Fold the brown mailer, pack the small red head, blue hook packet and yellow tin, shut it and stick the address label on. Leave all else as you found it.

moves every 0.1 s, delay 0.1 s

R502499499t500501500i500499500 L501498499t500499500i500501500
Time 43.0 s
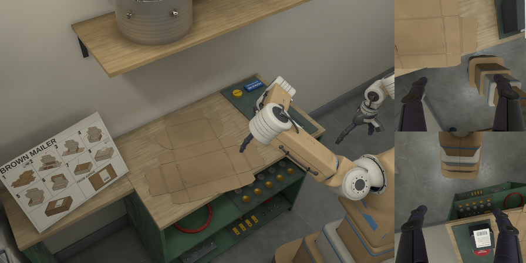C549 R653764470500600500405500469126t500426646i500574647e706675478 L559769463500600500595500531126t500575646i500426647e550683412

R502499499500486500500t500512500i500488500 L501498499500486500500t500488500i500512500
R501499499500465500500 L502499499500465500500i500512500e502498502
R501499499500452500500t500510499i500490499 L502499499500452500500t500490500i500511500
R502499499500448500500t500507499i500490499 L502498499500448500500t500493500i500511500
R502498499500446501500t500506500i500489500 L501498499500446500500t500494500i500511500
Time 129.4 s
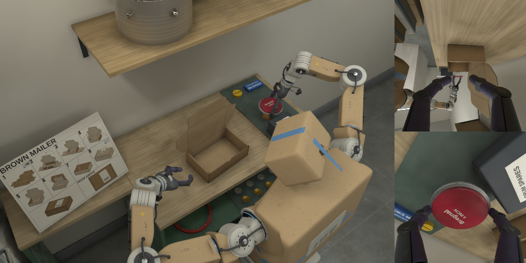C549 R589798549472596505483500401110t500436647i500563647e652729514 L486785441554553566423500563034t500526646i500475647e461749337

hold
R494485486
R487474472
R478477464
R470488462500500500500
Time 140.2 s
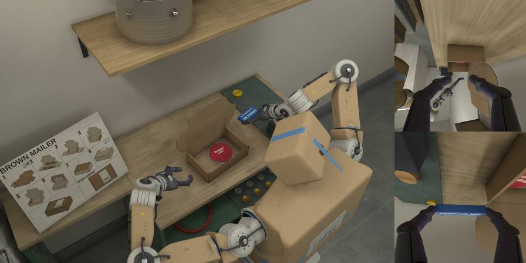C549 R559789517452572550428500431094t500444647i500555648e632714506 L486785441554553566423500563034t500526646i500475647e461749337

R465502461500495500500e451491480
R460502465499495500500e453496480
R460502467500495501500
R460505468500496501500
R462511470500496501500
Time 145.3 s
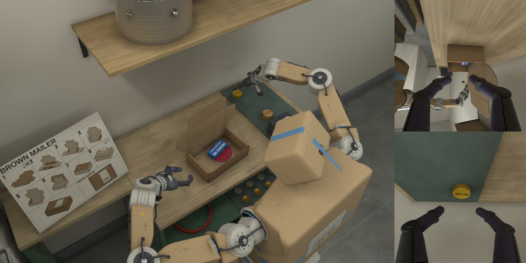C549 R556799584469579553414500450062t500460646i500539647e623735516 L486785441554553566423500563034t500526646i500475647e461749337

hold
R499502500
R497518507
R494533513
R494536513
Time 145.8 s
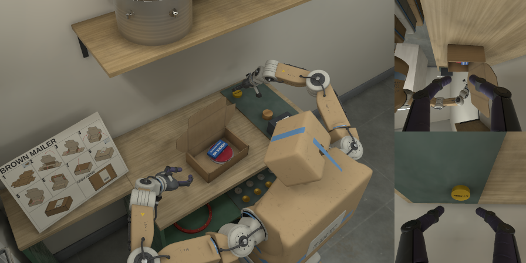C549 R555804586469579553414500449062t500460646i500539647e622737517 L486785441554553566423500563034t500526646i500475647e461749337

R495529509t500506500i500494500
R498518505t500512500i500488500
R499508501t500512500i500488500
Rt500504500i500494499
R501500499t500507498i500488497
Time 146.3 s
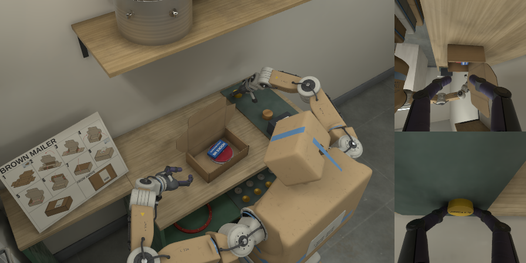C549 R552815590469579553414500450045t500469646i500531647e616747518 L486785441554553566423500563034t500526646i500475647e461749337

Rt500513496i500481494
Ri500481494
Rt500514497i500480495
R502498499
R502494499
R502486498
R505469491
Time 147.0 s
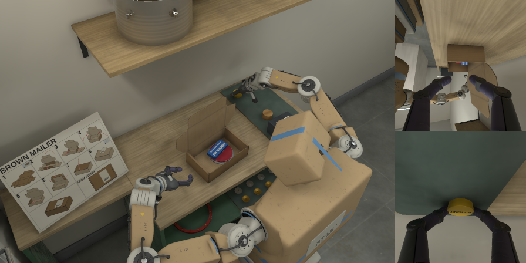C549 R552815590469579553414500449043t500470646i500530646e616746518 L486785441554553565423500563034t500526646i500475647e461749337

R510458485
R509469488
hold
R501498500
hold
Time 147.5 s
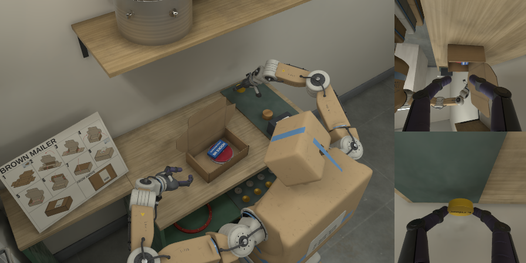C549 R555802586469578553414500449043t500470646i500530646e621738517 L486785441554553566423500563034t500526646i500475647e461749337

R502498499
hold
R502495497500499500500
R501480489498493497500
R501466478497487494500
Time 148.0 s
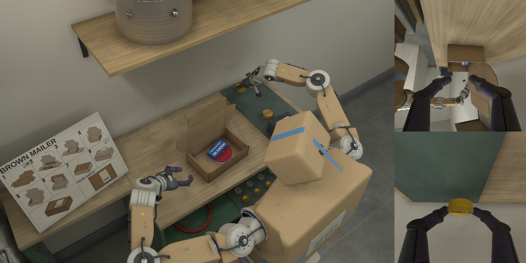C549 R555801585468579553415501448043t500470646i500530646e622738517 L486785441554553566423500563034t500526646i500475647e461749337

R503468464496484493500
R506481454496483494500
R507491449496482494500
R508496447496482495500
R507497446496482496500
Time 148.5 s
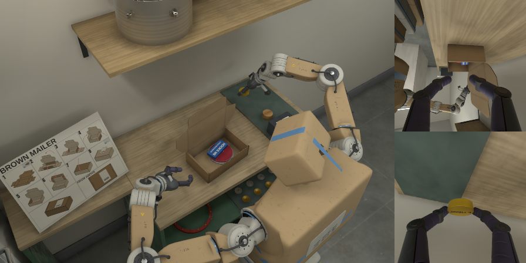C549 R556790561463586536436505423043t500470646i500530646e633727514 L486785441554553566423500563034t500526646i500475647e461749337

R508498446496482496500
R508498445496482496500
R507497446496482497500e514494496
R506497445496481498500
R504498446496481499500
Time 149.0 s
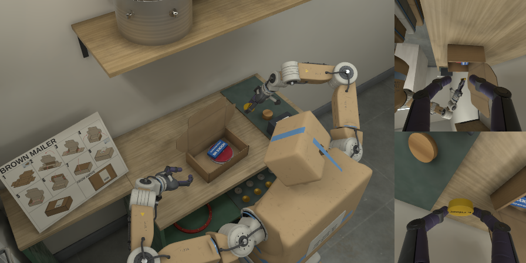C549 R559789535459589521462504408043t500470646i500530646e641724513 L486785441554553565423500564034t500526646i500475647e461749337

R497499449497481499500
R487500452497480500500
R474500456497480501500
R464500462497481502500e468497498
R459501465497481502500
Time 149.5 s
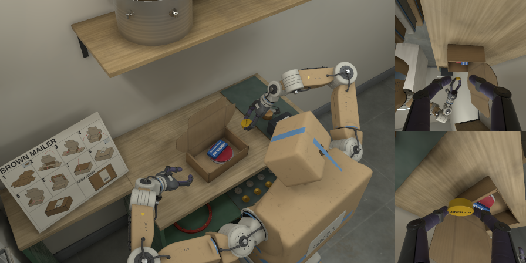C549 R551790510455589502495500400043t500470646i500530646e639724512 L486785441554553566423500563034t500526646i500475647e461749337

R458501466498481503500
R458501468498482504500
R457501467498482505500
R458501468499483506500
R458502468499483507500
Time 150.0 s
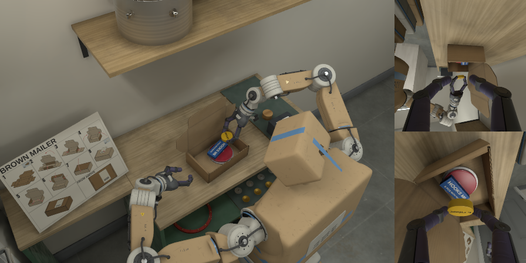C549 R528791492453587484528497404043t500470646i500530646e619724510 L486785441554553566423500563034t500526646i500475647e461749337

R459508469499484507500e464512490
R462516472499486507500e465516490
R473530481499491505500e472523495
R484542490500496503500
R493542496
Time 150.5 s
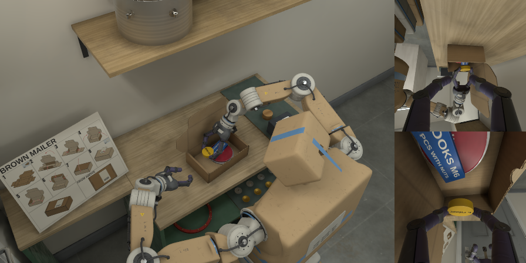C549 R509801478451582471550499414043t500470646i500530646e601732505 L486786441554553566423500563034t500526646i500475647e461749337

R498535498
R500526500
R501518500t500510497i500485496
R502509500t500503499i500495499
R502503500t500499500i500501500
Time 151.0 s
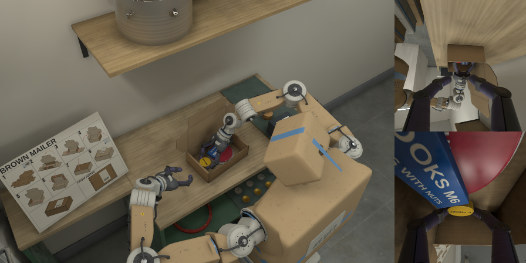C549 R508817477451582471551500414043t500470646i500530646e596742507 L486785441554553566423500563034t500526646i500475647e461749337

Rt500497500i500503500
Rt500495500i500505500
Rt500494500i500506500
hold
Rt500498500i500504500
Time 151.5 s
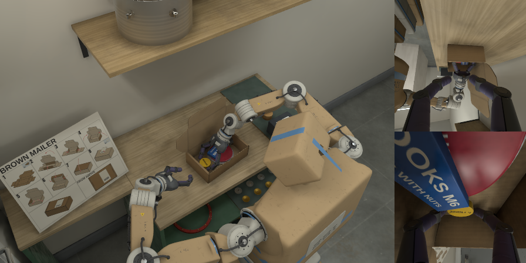C549 R508817478451582471550500414056t500463646i500536646e596743507 L486785441554553566423500563034t500526646i500475647e461749337

hold
Ri500502500
hold
Ri500500501
Ri500499500
R501495500 L502497500499500501500t500495500i500505500
R502478500 L503493504497497505500
R503458500i500499500 L505487508494494510500t500499500i500501500e501478512
R507447502 L506484510492493513500t500493498i500511497
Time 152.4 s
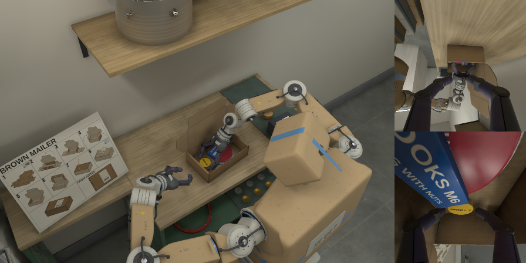C549 R508811478450582471550500414057t500463646i500537646e598738506 L486784442550557565421499561026t500521646i500479647e461745339

R512450504t500506500i500494500 L505484510492492513500t500499500i500502500
R518461507505503501500t500512500i500488500 L504485511492492513500t500493498i500510497
R523474509510507501500t500512500i500488500e520473497 L504485511493492513500t500502501i500496501
R526480510513508501500t500511500i500488500e519473494 L505485511493492513500
R527480511514508501500t500506499i500490498e519474493 L506484510492492513500
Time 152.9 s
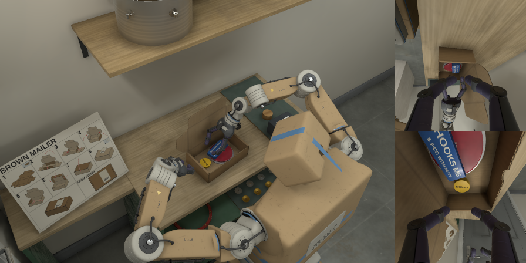C549 R516791481448584483544509411035t500474646i500526647e608723505 L488777448525575561415487551017t500518645i500484645e465728350

R525482512513508501500t500504500i500496500e517478492 L506485510492492513500
R524482513514505501500t500508498i500489497 L505486511493495514500
R524481516520486500500t500516494i500478491 L503487512497512519500
R523480518527466498500t500498501i500502501 L502487512500531524500
R521481519530455497500 L501489512501540527500e510488511
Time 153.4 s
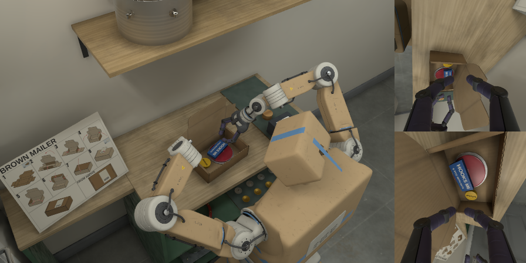C549 R528782489445584505550537422001t500489642i500507641e620713502 L489770453504584554424467556023t500520646i500480646e473714362

R520481518530454497500 L500490512502541527500e510489510
R521480519530453497500t500497501 L499491513502542527500e509491511
R521481519530454496500 L498493514502542527500e503497514
R521480520531452496500 L497495515502543528500e502499515
R518481521530453497500 L496497514502542527500
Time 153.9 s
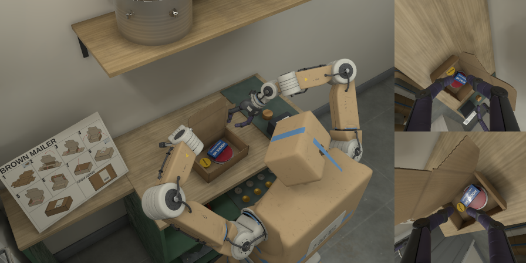C549 R538773499446584505584554501023t500479646i500520647e632709501 L488767460503585553496447585023t500520646i500480646e477710367

R512484525530453497500 L495498514502542527500
R505488528530454497500e501500500 L495499514502542527500
R496493529530454497500e491505505 L495499514502541527500e502501514
R489497529530454497500e483504504 L495499513502541527500e502501513
R485499528531454497500 L495499514502542527500e503501514
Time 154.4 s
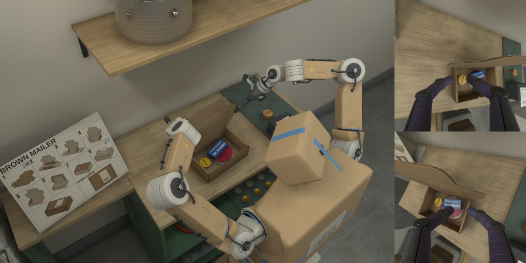C549 R542766514446584505538519590024t500479646i500520647e635709501 L485766469503584553582468547023t500520646i500480646e479709375

R486499526529457498500 L495498513502542527500e503501514
R492499516518473499500 L495499513502541526500e505500513
R498499506507489500500 L495499513502539525500
L498498508502525516500
hold
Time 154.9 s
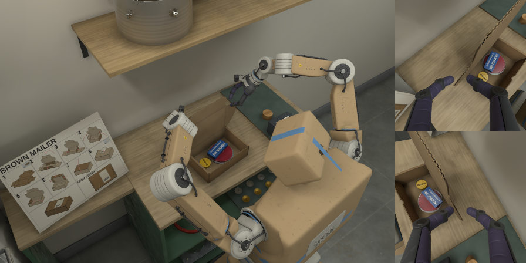C549 R537766523447584505489487599024t500479646i500520647e630708499 L482767476503584554598508482023t500520646i500480646e482708380

hold
hold
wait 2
R501499498
R500499498
hold
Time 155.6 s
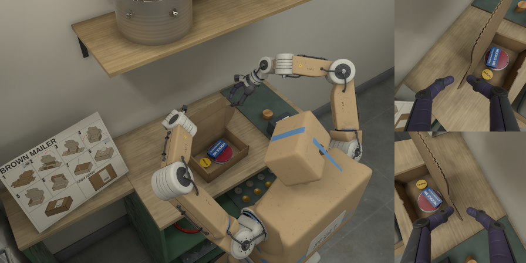C549 R537766523446584505490487599024t500479646i500520647e630708499 L482766477503584554596513474023t500520646i500480646e482708380

hold
hold
R501509499 L502509498
R501519499 L503519497
R501523499 L503523498
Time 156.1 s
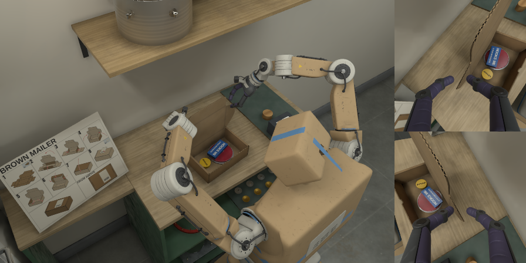C549 R537771523446584505490487599024t500479646i500520647e630710501 L482771476503584554596513474023t500520646i500480646e481709380

R501520499498503500500 L502520499500497498500
R500510497488519501500 L502510501499481488500
R500501495477536502500 L504501502499464477500
R502496493472545503500 L506497499498455471500
R505497491470548503500 L508496495498453470500
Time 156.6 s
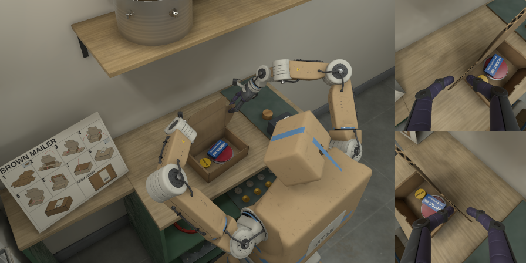C549 R537776522447584505532515593024t500479646i500520647e630714505 L484776477503584554597485517023t500520646i500480646e477714382

R506497488470547503500 L511497492498453470500
R505498485470547503500e502505505 L515498492498453470500e496504501
R501499481469548503500i500499500e498504503 L518499495498452469500e499503504
R497500479469547503500i500498500 L521500500498452469500i500502500e500504509
R492501481469548503500 L520502505498452469500t500499500e501506515
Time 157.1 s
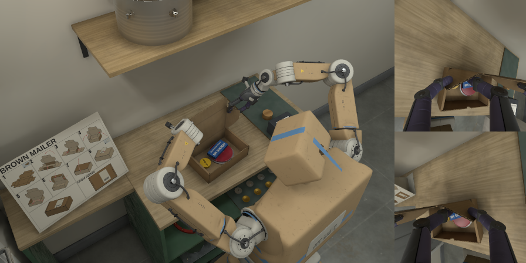C549 R538776514446584505583552518026t500479646i500523647e632717507 L491775474503584554531448580026t500520646i500478647e475716383

R488501484471546503500i500496499 L518502510499455471500t500495499i500508498
R488502489476537503500 L512501510499464477500t500491497i500513496
R492501494485523502500i500496499 L507500507499477485500i500512496
R502498501503495500500 L499498498500504503500t500495498i500506498
R511494506520469498500 L492495489501531519500t500497499i500502499
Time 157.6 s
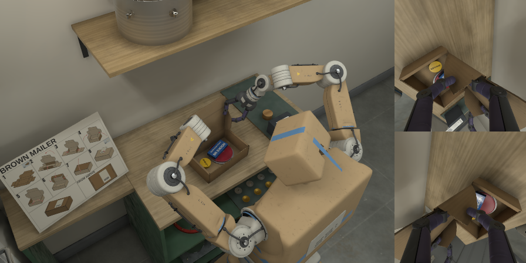C549 R534776510446584506575551459025t500478646i500520646e627719508 L496776478503584553472449582017t500517645i500484645e476717388

R514487511527458497500 L486488488502542526500t500499500i500500501
R512480514525461497500t500502499 L484480490502539525500t500501501i500499501
R508475513509485499500 L486474494501515510500t500500501
R505474512493511501500t500495499i500505500 L488474497500489493500i500501500
R503484511481529502500t500492500i500509500e497498498 L489484498499471481500t500501500i500499500e501499500
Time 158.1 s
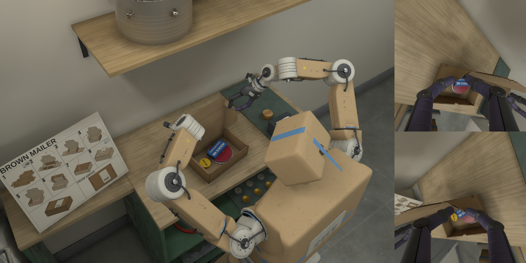C549 R539768516446584505584553514021t500480646i500518646e632715506 L489768474503584554529448580017t500516646i500483646e477714382

R503496511475539502500i500509500 L488496498498461475500t500508500i500493500e497504502
R503502511473543502500 L488502499498457473500t500512500i500489500
R503503511473543503500 L488503499499457473500
R503504510473543503500t500499500 L489503498499456472500
R503505510474539503500 L490505498499460473500
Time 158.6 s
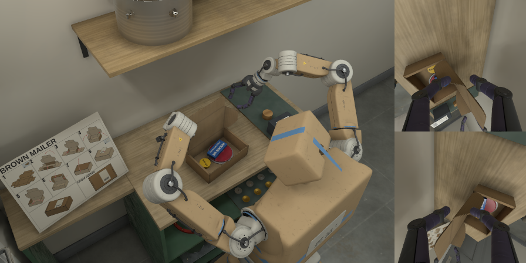C549 R540767523446584505562544435038t500472646i500527646e632717508 L482766473504584554446456572038t500528646i500473646e474716382

R503507508478522503500 L492508498500478478500
R503510506484503505500 L494510498502498484500
R502512502487493506500 L497512499504507486500
R501512500488491507500 L499513499505508487500
R501512499487491507500 L501513499505508487500
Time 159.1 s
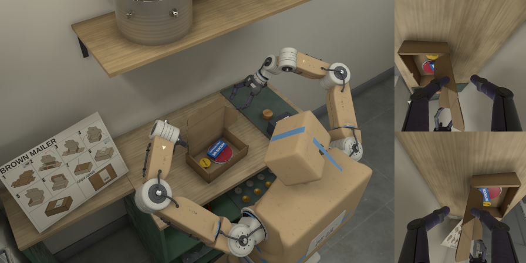C549 R541773526440579486544519412039t500472646i500528646e635728515 L479773473523579557421482558040t500528646i500472646e465728378

R501512499488492507500 L501511499505508488500
R501507499493495505500 L501506499503506492500
hold
hold
L501499498
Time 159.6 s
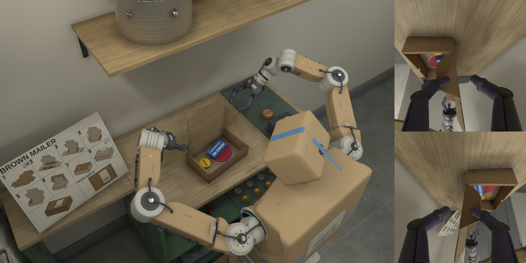C549 R541776525436572473550512414039t500472646i500528646e636734518 L480776473537573558424488564040t500528646i500472646e462734377

R500500498499500500500 L502500499501500499500
R494503491494498502500 L509503500502499494500
R487506484489496505500 L516507500503498488500
R485507482487497506500 L518507503505499486500
R487506484487499507500t500504500i500496500 L517505508506500487500t500496501i500504501
